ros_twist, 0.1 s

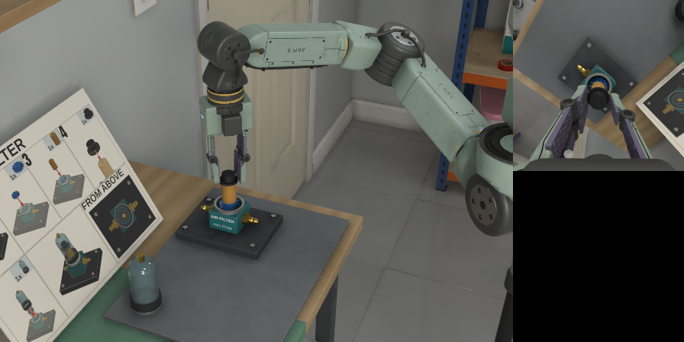R 689 -168 146, 0 0 -100, 97 24 0, 33. Base. Camera 697 993 890, -4 -84 -54, -100 6 -1

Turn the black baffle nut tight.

twist: {linear: {x: 0.000, y: 0.000, z: 0.000}, angular: {x: 0.00, y: 0.00, z: 2.03}}
gripper: {position: 0.033}
cmd_vel: {linear: {x: 0.000, y: 0.000}, angular: {z: 0.00}}
